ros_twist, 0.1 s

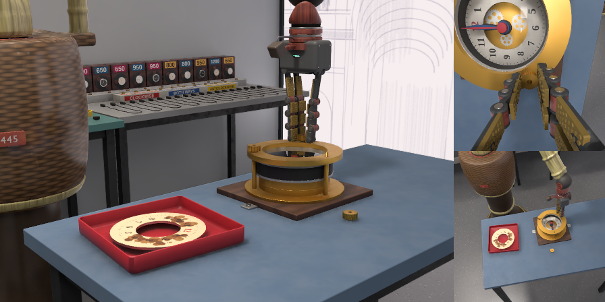R 400 542 108, 0 0 -100, -95 -32 0, 22. Camera 1341 -67 334, -88 41 -23, 43 91 -1

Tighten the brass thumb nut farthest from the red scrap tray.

twist: {linear: {x: -0.002, y: 0.003, z: -0.002}, angular: {x: 0.06, y: 0.03, z: -2.25}}
gripper: {position: 0.014}
